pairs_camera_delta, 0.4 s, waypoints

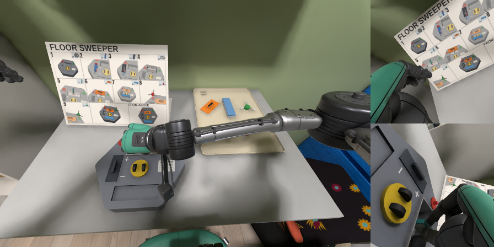R -137 71 439, -12 18 98, -99 -8 -11, 0, tips 16 38 124, 17 55 125, 6 46 63, -10 43 55, -22 42 51. L -356 -55 255, -2 66 75, 13 75 -65, 96, tips 15 12 123, 21 -106 124, 4 -106 125, -13 -107 122, -28 -104 102. Base. Head -7 37. Camera 448, 2 -66 -75

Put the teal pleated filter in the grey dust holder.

R: position x=+0 y=+9 z=+11 grip=+1 thumb thumb_x=+2 thumb_y=+11 thumb_z=-3 index index_x=+1 index_y=-11 index_z=-4 middle middle_x=+0 middle_y=-1 middle_z=+1 ring ring_x=+0 ring_y=+0 ring_z=+0 little little_x=+1 little_y=-1 little_z=+1 | L: position x=+0 y=+0 z=+0
